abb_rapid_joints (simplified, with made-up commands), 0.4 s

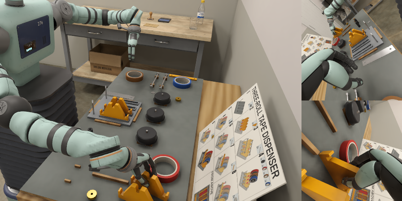R joints 58 42 -20 40 104 -73 -80, 687 -351 61, 47 -12 -88, 25 97 0, 12, tips 13 25 104, 20 50 106, 5 50 105. L joints 35 72 -17 115 125 -86 -6, 430 252 174, 0 0 -100, -32 95 0, 22, tips 13 -22 105, 20 -56 105, 5 -57 105. Torso joints 236. Base. Camera 775 -786 621, -18 82 -54, 97 25 5
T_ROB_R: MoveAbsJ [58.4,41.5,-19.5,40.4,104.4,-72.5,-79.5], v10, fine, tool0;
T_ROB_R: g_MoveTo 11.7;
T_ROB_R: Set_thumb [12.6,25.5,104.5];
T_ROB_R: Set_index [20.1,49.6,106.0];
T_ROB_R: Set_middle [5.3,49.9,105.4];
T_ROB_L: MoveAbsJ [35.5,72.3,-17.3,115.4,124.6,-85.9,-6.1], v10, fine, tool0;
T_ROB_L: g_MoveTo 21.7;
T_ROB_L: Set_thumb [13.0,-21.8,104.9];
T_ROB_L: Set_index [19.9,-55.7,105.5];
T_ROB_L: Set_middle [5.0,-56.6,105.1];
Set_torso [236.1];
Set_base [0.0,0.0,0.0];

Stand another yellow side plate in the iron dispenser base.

T_ROB_R: MoveAbsJ [58.4,41.5,-19.5,40.4,104.4,-72.5,-79.6], v10, fine, tool0;
T_ROB_R: g_MoveTo 0.0;
T_ROB_R: Set_thumb [13.5,37.0,101.2];
T_ROB_R: Set_index [19.1,44.1,103.6];
T_ROB_R: Set_middle [5.4,46.0,103.7];
T_ROB_L: g_MoveTo 22.0;
T_ROB_L: Set_thumb [13.2,-21.9,105.0];
T_ROB_L: Set_index [19.9,-55.8,105.5];
T_ROB_L: Set_middle [4.9,-56.6,105.0];
Set_base [0.2,0.0,0.0];
